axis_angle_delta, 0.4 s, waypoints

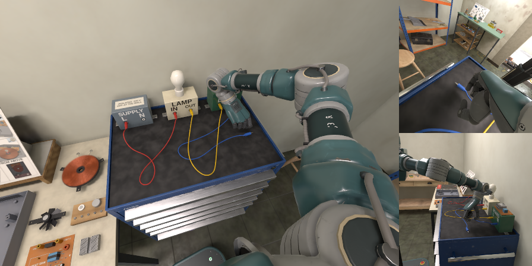R 493 -403 1009, 8 -25 -96, -98 -17 -3, 12, tips 17 28 107, 17 67 108, 7 44 74, -10 40 66, -21 39 59. Base. Head -25 52. Camera 123 -36 1563, 56 -26 -79, -42 -91 0

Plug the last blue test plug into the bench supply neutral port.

position: -3.1 1.4 -2.6; rotation: -0.02 0.14 -0.99 14.1; gripper: 1.2; thumb: -0.1 0.0 0.0; index: 0.0 0.0 0.0; middle: 0.0 0.0 0.0; ring: 0.0 0.0 0.0; little: 0.0 0.0 0.0
base: 0.0 0.0 0.0
